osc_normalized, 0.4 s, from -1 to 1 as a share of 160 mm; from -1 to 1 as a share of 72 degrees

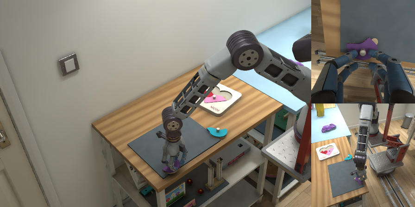R 579 500 867, 0 0 -100, 19 -98 0, 25, tips 18 -20 147, 18 21 147, -18 21 146, -18 -20 146. Base. Camera -296 1159 2113, 64 -43 -64, -61 -79 -8

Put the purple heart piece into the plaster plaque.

[0.000, 0.002, -0.041, 0.000, 0.000, 0.000, 0.85, 0.000, 0.045, 0.000, 0.000, -0.041, 0.000, 0.000, -0.050, -0.001, 0.000, 0.046, 0.000, 0.000, 0.000, 0.000]
